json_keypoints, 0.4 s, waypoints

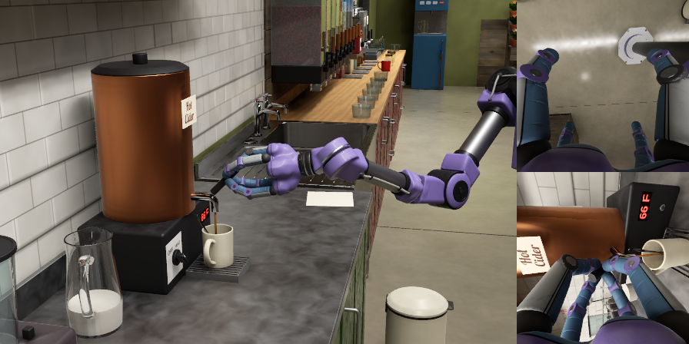R 889 -334 1157, 73 -64 -23, 34 64 -69, 13, tips 0 -19 178, 14 -2 176, -2 13 177, -18 1 178. L 329 363 1341, 0 0 -100, 0 -100 0, 195, tips 0 110 179, 110 0 179, 0 -110 179, -110 0 179. Camera 1518 1081 1603, -43 -86 -27, -89 45 -2
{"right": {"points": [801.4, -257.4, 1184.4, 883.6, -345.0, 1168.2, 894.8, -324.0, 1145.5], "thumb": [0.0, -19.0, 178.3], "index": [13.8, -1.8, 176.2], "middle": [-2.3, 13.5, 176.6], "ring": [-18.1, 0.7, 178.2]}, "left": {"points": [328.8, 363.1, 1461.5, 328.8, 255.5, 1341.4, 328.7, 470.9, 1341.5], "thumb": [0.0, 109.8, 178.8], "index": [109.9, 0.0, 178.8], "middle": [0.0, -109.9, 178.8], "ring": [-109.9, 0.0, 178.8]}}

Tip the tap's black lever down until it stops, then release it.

{"right": {"points": [798.3, -253.2, 1180.3, 880.1, -341.3, 1164.5, 892.1, -318.7, 1140.0], "thumb": [0.0, -21.3, 178.5], "index": [15.8, -1.0, 176.2], "middle": [-2.4, 16.4, 176.6], "ring": [-20.4, 0.6, 178.3]}, "left": {"points": [328.5, 363.5, 1461.4, 328.6, 255.8, 1341.4, 328.5, 471.2, 1341.4]}}
